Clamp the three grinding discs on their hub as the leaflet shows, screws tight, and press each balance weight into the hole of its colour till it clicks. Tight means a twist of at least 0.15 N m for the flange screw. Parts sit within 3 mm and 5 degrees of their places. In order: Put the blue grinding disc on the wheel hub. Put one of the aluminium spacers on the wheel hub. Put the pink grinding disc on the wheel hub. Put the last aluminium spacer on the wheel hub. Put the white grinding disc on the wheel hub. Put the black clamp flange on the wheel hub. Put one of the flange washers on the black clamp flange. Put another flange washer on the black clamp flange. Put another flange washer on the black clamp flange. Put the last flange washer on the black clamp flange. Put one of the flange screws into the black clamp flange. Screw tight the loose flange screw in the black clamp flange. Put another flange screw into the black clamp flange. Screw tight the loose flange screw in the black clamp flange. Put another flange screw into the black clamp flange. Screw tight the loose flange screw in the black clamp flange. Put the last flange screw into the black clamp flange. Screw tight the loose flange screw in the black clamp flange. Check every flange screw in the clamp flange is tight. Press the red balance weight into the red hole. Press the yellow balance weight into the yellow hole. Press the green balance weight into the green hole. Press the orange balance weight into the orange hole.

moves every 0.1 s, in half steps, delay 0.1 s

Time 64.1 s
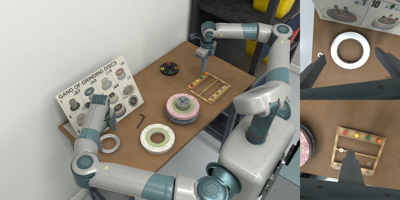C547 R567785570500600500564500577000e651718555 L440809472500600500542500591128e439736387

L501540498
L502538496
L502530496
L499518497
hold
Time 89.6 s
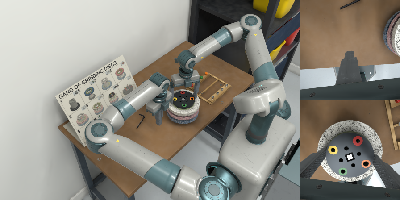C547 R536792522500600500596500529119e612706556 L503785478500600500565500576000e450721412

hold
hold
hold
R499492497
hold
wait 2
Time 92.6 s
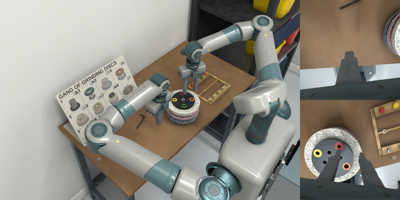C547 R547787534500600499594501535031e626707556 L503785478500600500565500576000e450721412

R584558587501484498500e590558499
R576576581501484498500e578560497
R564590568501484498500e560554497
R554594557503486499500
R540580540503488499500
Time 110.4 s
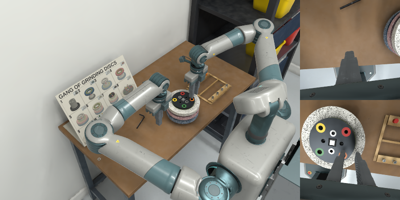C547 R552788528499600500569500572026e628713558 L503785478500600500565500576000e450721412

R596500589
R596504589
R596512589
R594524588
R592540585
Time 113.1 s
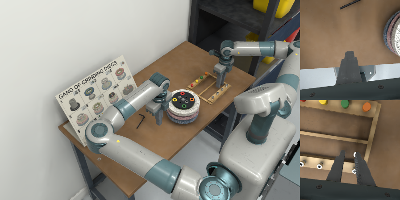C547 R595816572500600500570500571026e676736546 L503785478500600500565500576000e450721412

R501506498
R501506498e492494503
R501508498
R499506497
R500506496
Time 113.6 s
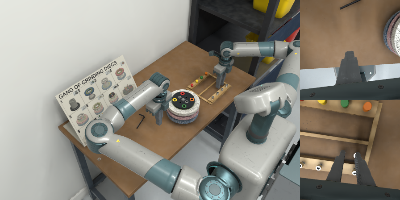C547 R595817572500600500570500571026e675736546 L503785478500600500565500576000e450721412

R502504496
R501502498
R501502498
hold
R499498497
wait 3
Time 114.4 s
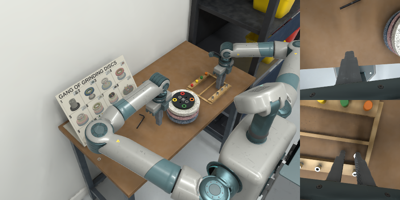C547 R595819572500600500570500571026e675736546 L503785478500600500565500576000e449721412

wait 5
R496500494
R494500490
R490500488
R490498488
R496486494
R506474501
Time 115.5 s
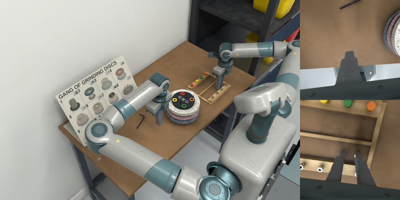C547 R594819571500600500570500571026e674736547 L503785477500600500565500576000e449721412

R516472513
R524480519
R519490516
hold
hold
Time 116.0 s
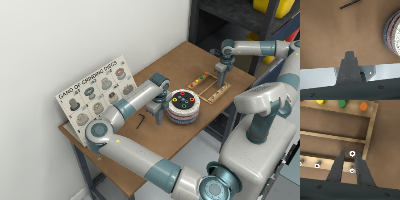C547 R597815574500600500570500571026e677736545 L503785477500600500565500576000e449721412

hold
hold
R501500498
R503506499
R503510499
R503512499
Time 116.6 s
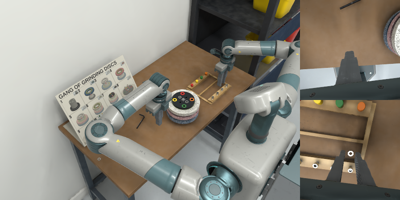C547 R597815574500600500570500571026e677736545 L503785477500600500565500576000e449721412

R501510498
R501510498
hold
R501504498
R501502498
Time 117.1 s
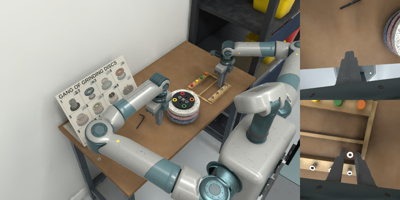C547 R598818575500600500570500571026e677736545 L503785478500600500565500576000e449721412

R499502497
R499502497
hold
R501502498
R501498498
hold
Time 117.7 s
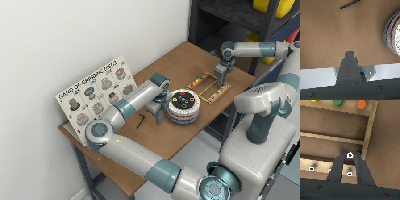C547 R598819575500600500570500571026e676737545 L503785477500600500565500576000e449721412

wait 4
R501498498500500500474
hold
hold
R499498497
hold
hold
R498474495501504498500
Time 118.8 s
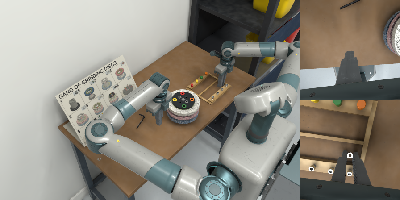C547 R598819575500600500570500571015e676737545 L503785478500600500565500576000e450721412

R495450493500510500500
R488416485500526500500
R479394476500542500500
R472382468500556500500
R465380462500562500500
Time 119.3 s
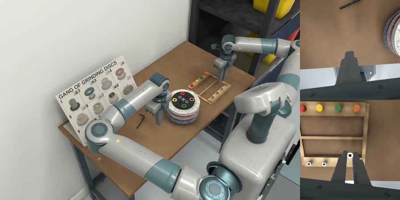C547 R594802572500600501584500554015e676734546 L503785477500600500565500576000e449721412

R455390452500566500500
R442404442498566499500
R426434429498564499500e437458531
R415464419498560499500e425456534
R407486415500558500500e418460534
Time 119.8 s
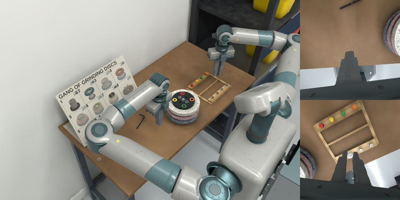C547 R581784559500600501600500508015e665727551 L503785478500600500565500576000e450721412

R402494415499558502500e407462534
R399496415499562502500e399462532
R398498417499564502500e392460528
R396498418499564502500
R396498418499560502500
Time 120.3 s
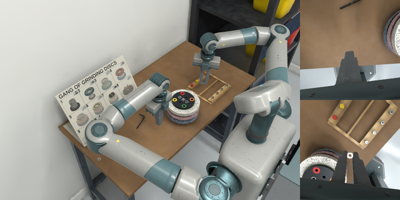C547 R562784543501600501595499467015e648719556 L503785478500600500565500576000e450721412

R400500423499556502500
R410500430499552502500e389470507
R430500447499542502500
R454502463499530502500
R473510478
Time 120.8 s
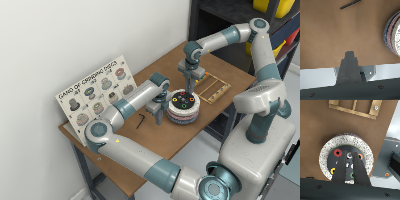C547 R543784528501600500575499434015e623712558 L503785478500600500565500576000e450721412

R487518487501508503500
R493524492
R498526495
R499518497
hold
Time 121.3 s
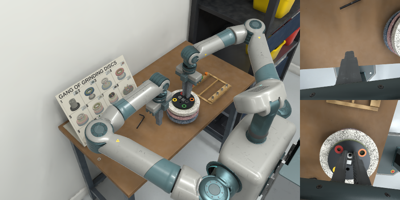C547 R540789526500600500572500430015e618714558 L503785478500600500565500576000e450721412

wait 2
R500500496
hold
R500502496
R500502496
R502504496
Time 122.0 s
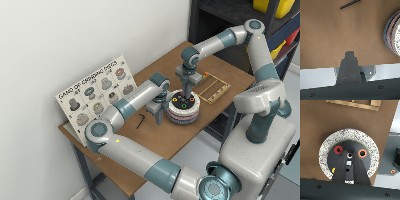C547 R540790526500600500572500430015e618714559 L503785478500600500565500576000e450721412

hold
R501502498
R499502497
hold
hold
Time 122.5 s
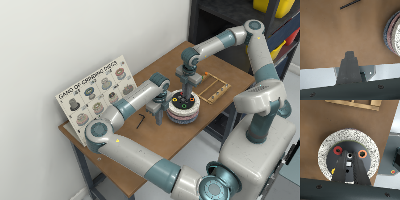C547 R541791526500600500572500430015e618715559 L503785478500600500565500576000e450721412

hold
R501498498500500500510
R501498498500500500507
hold
hold
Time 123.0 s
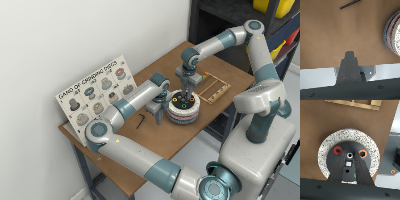C547 R540791526500600500572500430022e618715559 L503785477500600500565500576000e450721412

R500492496
R500480496
R500476496
hold
hold
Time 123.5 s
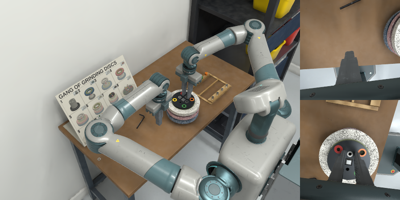C547 R540788526500600500572500430022e618714559 L503785478500600500565500576000e450721412

hold
hold
R511490514 L482506491500500500526
R523482534 L460514482500502500500
R542478564e562504498 L429528471
R554482583e576510496 L408536465
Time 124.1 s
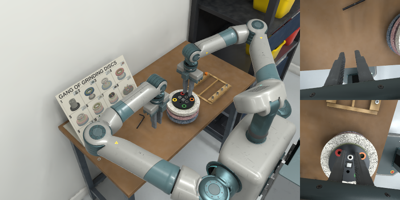C547 R543787529500600500572500430022e621714559 L499786476500600500565500576026e448722410

R563488597e586516494 L396542461500504500500
R567494601 L390542460
R568496604 L390542460500504500500
R568498604 L388544459
R564498600 L389544457501504503500
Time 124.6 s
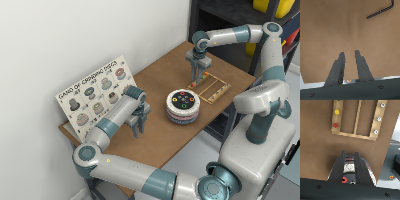C547 R556785552500600500572500430022e640718557 L477796468501600500567499574026e441729393

R559498591 L389544457
R547498571e530508493 L388544459501504503500e489524434
R535498551 L390544460500504500500e489522438
R518496527 L390544460e491520446
L390542460
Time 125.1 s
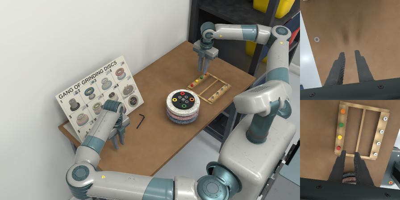C547 R566785569500600500572500430022e650721556 L453806459501600500569499572026e437735376

L395540460501502503500
R501498498 L404538463501504503500
L425528471
L447520480
L471510487
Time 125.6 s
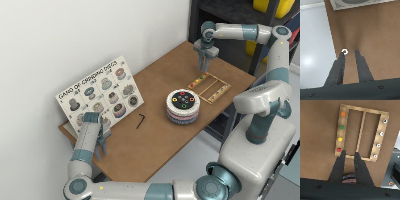C547 R567785570500600500572500430022e651722555 L431814451500600500570500571026e436740366

hold
hold
L501498498500500500500
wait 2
L501500498
L501504498
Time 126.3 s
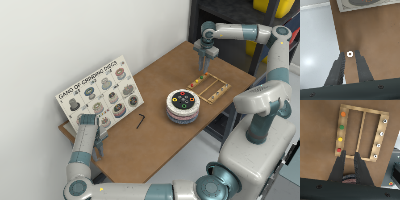C547 R567785570500600500572500430022e651722555 L430815450500600500570500571026e436741365

L501508498
L502510496
L502512496
L502512496
L501510498
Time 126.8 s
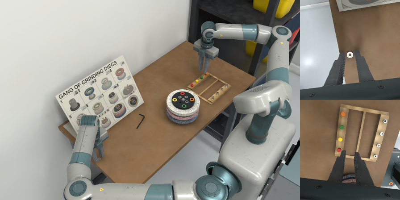C547 R567785570500600500572500430022e651722555 L430817450500600500570500571026e436742365

L501508498
hold
L501504498
L501502498
L501502498
L501504498
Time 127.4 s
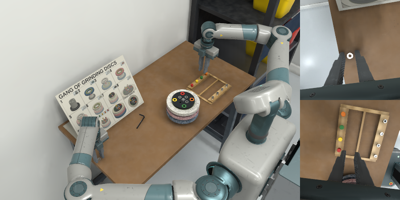C547 R567785570500600500572500430022e651722555 L430819450500600500570500571026e436743365

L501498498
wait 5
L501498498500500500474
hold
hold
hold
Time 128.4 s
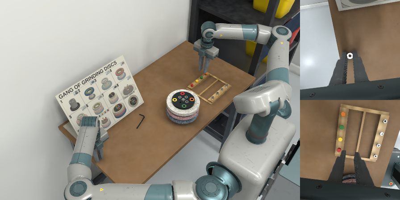C547 R567785570500600500572500430022e651722555 L430819450500600500570500571014e436743366

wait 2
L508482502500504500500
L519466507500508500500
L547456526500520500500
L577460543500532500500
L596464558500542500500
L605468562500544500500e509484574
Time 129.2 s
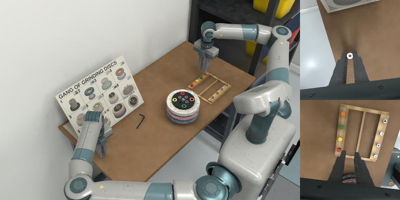C547 R567785569500600500572500430022e651722555 L439812456500600500579500561015e436740372

L605468562500544500500e513482581
L605468562500544500500e516484584
L605466562500546500500e520484584
L605468562501546498500e525482591
L605468562501546498500e531484594
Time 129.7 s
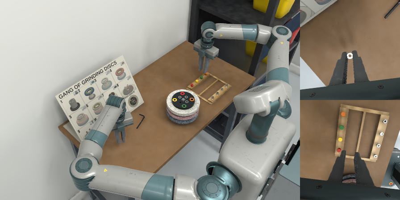C547 R567785570500600500572500430022e651722555 L459806469499600500594501534014e439736387

Re495496502 L605466562501544498500
L603468561500544500500
L605466562500544500500
L605468562500546500500
L605468562503546499500
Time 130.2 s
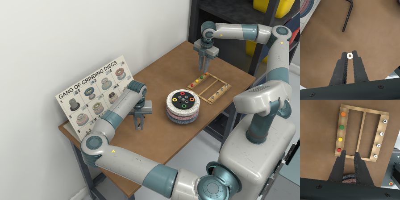C547 R567785570500600500572500430022e651721555 L481799484500600499600500501014e446732407

L603466561503544499500
L604468560503544499500
L603466561500544500500
L605468562500546500500
L605468562500546500500
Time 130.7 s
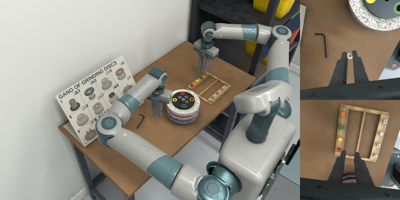C547 R567785570500600500572500430022e651721555 L504793498500600500594500467014e458729427

L603468561503544499500e583478580
L599468557503542499500e582482573
L592470553503538499500e581482566
L571478541502532501500
L549488527502522501500
